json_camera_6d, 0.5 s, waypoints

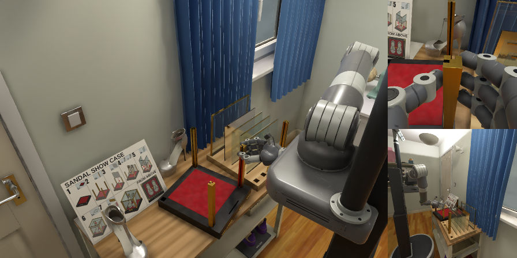R 227 102 1316, -75 -2 66, 59 -49 65, 16, tips 0 -22 176, 30 17 178, 0 18 178, -30 18 178. Base. Camera 1814, -4 -82 -57
{"arm": {"position": [0.227, 0.102, 1.316], "rotation": [-0.311, -0.873, -0.377, 0.585, -0.488, 0.647], "gripper": 0.016, "thumb": [0.000, -0.022, 0.176], "index": [0.030, 0.017, 0.178], "middle": [0.000, 0.018, 0.178], "ring": [-0.030, 0.018, 0.178]}, "base": [0.000, 0.000, 0.000]}

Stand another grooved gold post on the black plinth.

{"arm": {"position": [0.227, 0.102, 1.315], "rotation": [-0.311, -0.872, -0.377, 0.585, -0.489, 0.647], "gripper": 0.033, "thumb": [0.000, -0.031, 0.176], "index": [0.030, 0.028, 0.179], "middle": [0.000, 0.027, 0.178], "ring": [-0.030, 0.027, 0.178]}, "base": [0.001, 0.000, 0.001]}
